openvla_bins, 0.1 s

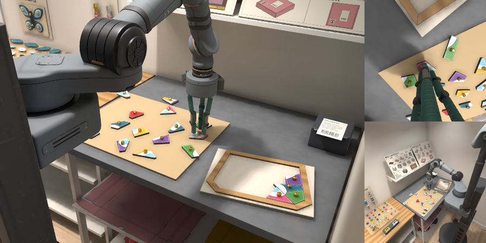R 58 24 1200, -2 86 50, -23 49 -84, 24. Base. Camera 666, 1 -86 -50

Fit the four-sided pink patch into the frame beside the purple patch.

129 129 129 128 128 128 47 128 128 128
